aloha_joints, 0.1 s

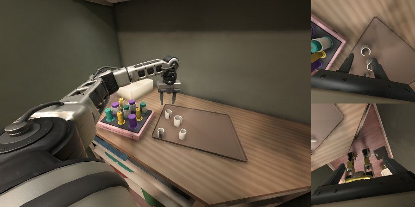R joints 123 41 -88 118 -57 98 -100, 317 -126 270, 0 0 -100, 0 -100 0, 110. L joints 83 55 -75 81 -95 99 73, 502 354 117, 0 0 -100, 75 -67 0, 53. Torso joints 404. Base. Head 44 34. Camera 104 61 436, 60 58 -56, 70 -72 0
[1.456, 0.964, -1.303, 1.415, -1.666, 1.733, 1.276, 0.48, 2.144, 0.713, -1.544, 2.055, -0.996, 1.714, -1.751, 1.00, 0.404, 0.000, 0.000, 0.000, 0.771, 0.591]

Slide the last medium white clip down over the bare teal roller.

[1.405, 0.930, -1.318, 1.377, -1.691, 1.672, 1.309, 0.48, 2.143, 0.714, -1.544, 2.055, -0.996, 1.714, -1.751, 1.00, 0.404, 0.000, 0.000, 0.000, 0.770, 0.592]
